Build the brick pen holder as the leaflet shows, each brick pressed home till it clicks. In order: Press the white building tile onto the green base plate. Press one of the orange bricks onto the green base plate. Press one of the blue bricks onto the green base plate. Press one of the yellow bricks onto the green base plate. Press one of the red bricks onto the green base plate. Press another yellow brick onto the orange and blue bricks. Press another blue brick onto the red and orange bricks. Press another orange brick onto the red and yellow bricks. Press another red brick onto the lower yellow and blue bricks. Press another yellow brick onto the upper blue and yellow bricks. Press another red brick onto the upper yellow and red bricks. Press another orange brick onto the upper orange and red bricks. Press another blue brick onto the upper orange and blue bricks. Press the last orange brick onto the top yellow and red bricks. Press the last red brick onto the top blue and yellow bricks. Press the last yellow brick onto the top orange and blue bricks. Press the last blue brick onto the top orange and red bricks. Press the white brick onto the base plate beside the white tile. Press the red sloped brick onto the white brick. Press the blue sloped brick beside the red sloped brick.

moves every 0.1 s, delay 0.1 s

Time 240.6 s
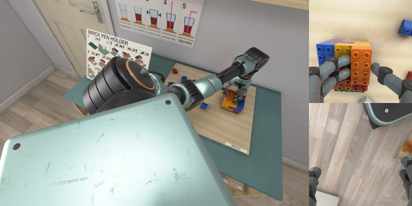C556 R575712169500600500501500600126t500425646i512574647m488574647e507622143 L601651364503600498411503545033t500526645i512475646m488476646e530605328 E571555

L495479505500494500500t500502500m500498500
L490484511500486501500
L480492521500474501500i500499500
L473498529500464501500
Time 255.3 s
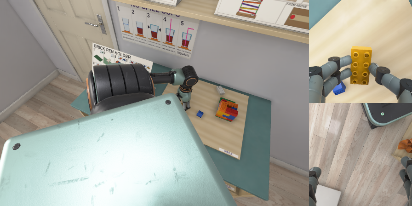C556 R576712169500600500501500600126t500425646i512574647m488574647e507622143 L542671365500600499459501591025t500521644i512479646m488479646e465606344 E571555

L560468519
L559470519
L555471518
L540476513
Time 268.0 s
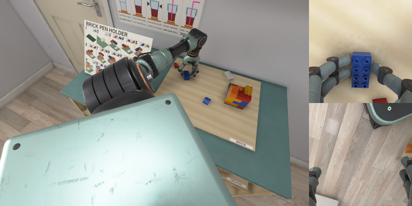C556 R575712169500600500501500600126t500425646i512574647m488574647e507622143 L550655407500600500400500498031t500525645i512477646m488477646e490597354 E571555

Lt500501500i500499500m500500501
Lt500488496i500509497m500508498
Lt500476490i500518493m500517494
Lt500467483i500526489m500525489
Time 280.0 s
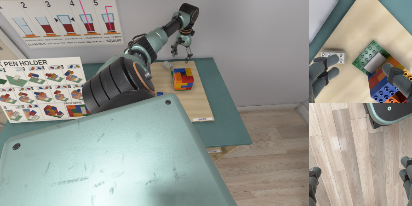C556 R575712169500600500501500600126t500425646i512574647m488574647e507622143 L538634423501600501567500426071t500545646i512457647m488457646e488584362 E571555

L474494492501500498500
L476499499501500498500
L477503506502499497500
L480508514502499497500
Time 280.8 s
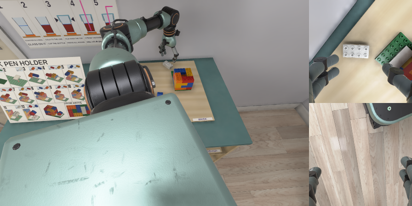C556 R575712169500600500501500600126t500425646i512574647m488574647e507622143 L522641431507600506567500426071t500545646i512457647m488457646e468572364 E571555

L500509503
L500501499501500500500
hold
hold
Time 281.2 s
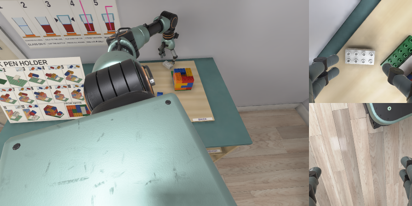C556 R575712169500600500501500600126t500425646i512574647m488574647e507622143 L521645433507599507567500426071t500545646i512457647m488457646e473579363 E571555

L500503502
L502509503
L502517502
L501523500t500496500i500504500m500504500
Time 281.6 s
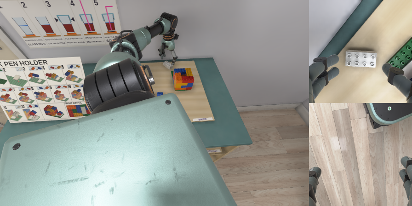C556 R575712169500600500501500600126t500425646i512574647m488574647e507622143 L522648434508599507567500426071t500545646i512457647m488457646e475581363 E571555

L500519499t500495500i500505500m500505500
L499512498t500495500i500505500m500505500
L499504499t500495500i500505500m500505500
Lt500495500i500505500m500505500
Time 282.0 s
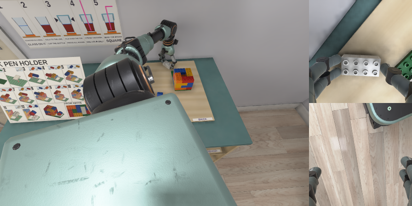C556 R575712169500600500501500600126t500425646i512574647m488574647e507622143 L522656434507599507567500426062t500541646i512461647m488461646e479585361 E571555

Lt500500499i500501500m500501500
Lt500487498i500509499m500509499
Lt500474493i500519496m500519496
Lt500464488i500528493m500527493
L499497499m500527493
L499492499t500465489i500529493m500529493
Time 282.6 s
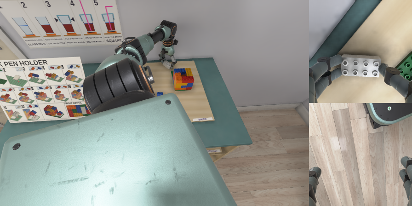C556 R575712169500600500501500600126t500425646i512574647m488574647e507622143 L522656434507599507567500426057t500537645i512463646m488463646e479585361 E571555

L500485498500499500500
L504481495500493500500
L509481490500485500500
L516485483500475500500
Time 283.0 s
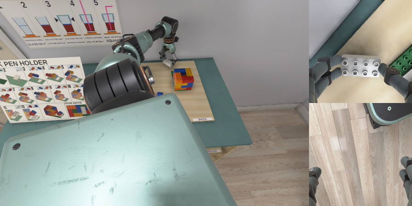C556 R575712169500600500501500600126t500425646i512574647m488574647e507622143 L523650433507599507573500431057t500537645i512463646m488463646e477583362 E571555

L522490478500466500500
L525495475500461500500
L528499473500458499500
L523502477500464499500
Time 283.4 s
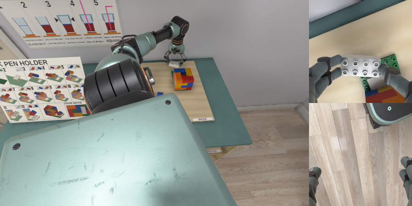C556 R575712169500600500501500600126t500425646i512574647m488574647e507622143 L533647424502599510597500474057t500537645i512463646m488463646e476584361 E571555

L516505483500474500500
L507504491500486500500
L503501496
hold
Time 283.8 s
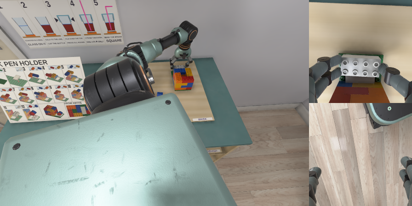C556 R575712169500600500501500600126t500425646i512574647m488574647e507622143 L539649418499599510600500507057t500537645i512463646m488463646e480590359 E571555

hold
L500506498500500501500
L501512498
L500507498
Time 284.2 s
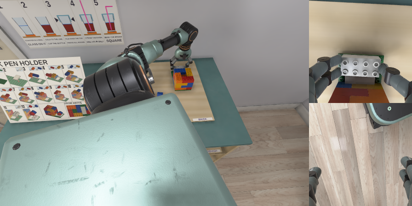C556 R575712169500600500501500600126t500425646i512574647m488574647e507622143 L539651418499599510600501507057t500537645i512463646m488463646e481591359 E571555

L499497498500500500500
hold
L499500497
L500504498
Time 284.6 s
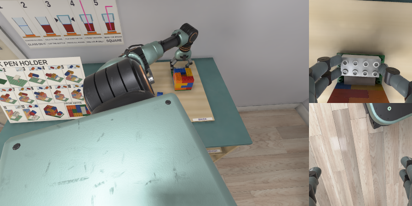C556 R575712169500600500501500600126t500425646i512574647m488574647e507622143 L539652417498599510600501507057t500537645i512463646m488463646e481591358 E571555

L500506499
L500508499501500500500
L499510499
L499515499502500501500
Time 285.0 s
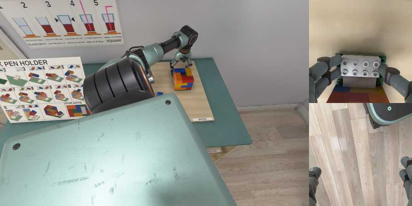C556 R575712169500600500501500600126t500425646i512574647m488574647e507622144 L539654418498599511600501507057t500537645i512463646m488463646e482593358 E571555

L499518499
L499518500501500502500
hold
hold
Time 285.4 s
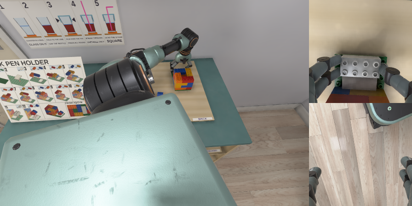C556 R576712170500600500501500600126t500425646i512574647m488574647e508622145 L540655419497599515600502507057t500537645i512463646m488463646e483594358 E571555

hold
L499509500498500500500t500482496i500515498m500515498
L499503500496500499500t500501500i500501500m500501500
L499500500496500499500t500501500i500499500m500499500
L499497500497500499500t500502500i500497500m500498500
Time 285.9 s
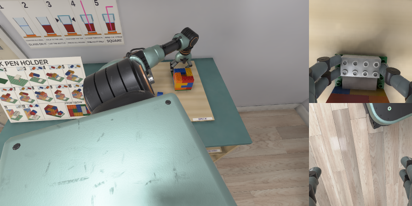C556 R575712170500600500501500600126t500425646i512574647m488574647e507622144 L539655418497599512600502507059t500538644i512462646m488462646e483594358 E571555

L499496499t500503500i500497500m500497500
L499494499t500505500i500495500m500495500
L499488499i500496500
L499481499500501499500t500495501i500505500m500505501
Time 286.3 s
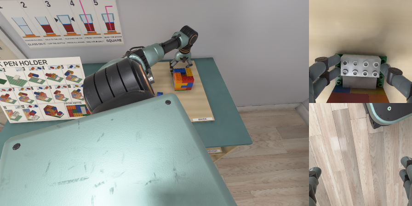C556 R575712169500600500501500600126t500425646i512574647m488574647e507622143 L539654417498600510600501507066t500542645i512459646m488459646e482593357 E571555

L500477499500507499500t500488501i500512500m500512500
L500476500500516499500t500488500i500512500m500512500
L500477501499530499500t500497500i500503500m500503500
L500478502499542499500t500491498i500507499m500507499
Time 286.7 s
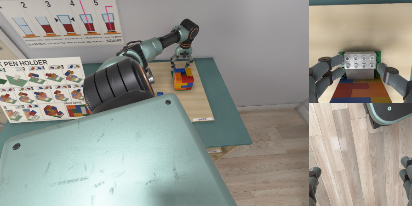C556 R575712169500600500501500600126t500425646i512574647m488574647e507622143 L539645417500600510600500496050t500534645i512466646m488467646e479588360 E571555

L501480502498548499500t500497500i500503500m500503500
L501482502498549499500t500496500i500505500m500505500
L502486502498549499500t500492499i500507499m500507499
L501489503498549499500t500480494i500515496m500515496
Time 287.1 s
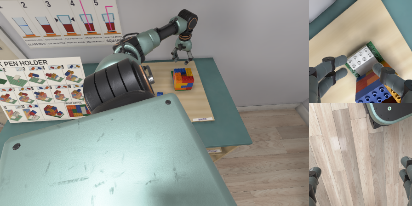C556 R575712169500600500501500600126t500425646i512574647m488574647e507622143 L540637419507600505576498435041t500529645i512471646m488471646e477583362 E571555

L502493502497549500500t500497500i500503500m500503500
L502495502498549501500t500508503i500496502m500495502
L502497502498549501500t500512504
L502498502499550501500i500495501m500495501
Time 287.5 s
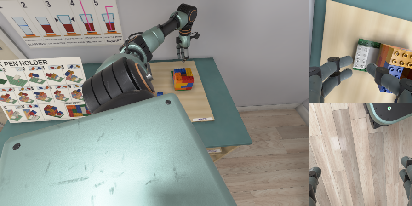C556 R575712169500600500501500600126t500425646i512574647m488574647e507622143 L541634420507600496515495401027t500522644i512477646m488477646e485583362 E571555

L502500502499549501500
L502501502499549502500
L502502501499548502500
L502502501500550502500
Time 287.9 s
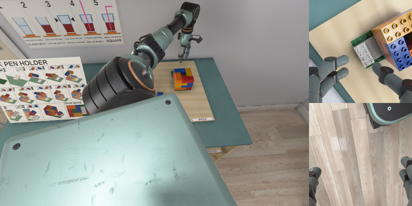C556 R575712169500600500501500600126t500425646i512574647m488574647e507622143 L542635421501600490446492416038t500528646i512473647m488473647e496583362 E571555

L502502501501549502500
L502503501501549502500
L502503501501550503500
L502503501501549502500
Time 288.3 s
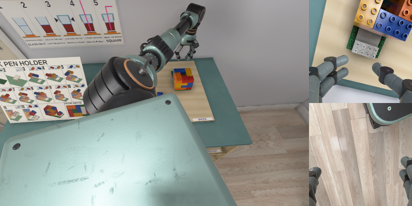C556 R575712169500600500501500600126t500425646i512574647m488574647e507622143 L543636422491599493404490473038t500528646i512472647m488472647e503583360 E571555

L502503501502548502500
L501504501502548502500
L501504501502548501500
L501503501502548500500
